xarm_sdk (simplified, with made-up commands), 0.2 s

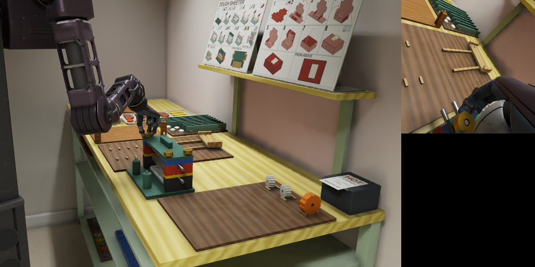R 394 -28 137, 0 0 -100, 98 17 0, 19, tips 11 23 103, 21 54 105, 5 56 105, -8 36 47, -18 35 43. Base. Camera -362 -1057 486, 68 69 -26, 72 -70 3
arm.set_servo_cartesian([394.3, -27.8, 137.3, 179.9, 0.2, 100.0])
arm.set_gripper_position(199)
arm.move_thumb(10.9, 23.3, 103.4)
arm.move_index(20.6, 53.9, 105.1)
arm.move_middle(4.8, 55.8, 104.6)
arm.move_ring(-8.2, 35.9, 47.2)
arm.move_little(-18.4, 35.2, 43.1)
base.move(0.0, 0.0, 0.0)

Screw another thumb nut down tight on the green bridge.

arm.set_servo_cartesian([395.2, -28.6, 138.3, 179.9, 0.2, 98.9])
arm.set_gripper_position(45)
arm.move_thumb(16.9, 36.2, 100.5)
arm.move_index(18.6, 47.7, 103.1)
arm.move_middle(4.8, 49.7, 102.6)
arm.move_ring(-8.3, 36.0, 47.0)
arm.move_little(-17.9, 34.4, 43.7)
base.move(0.0, 0.1, 0.0)
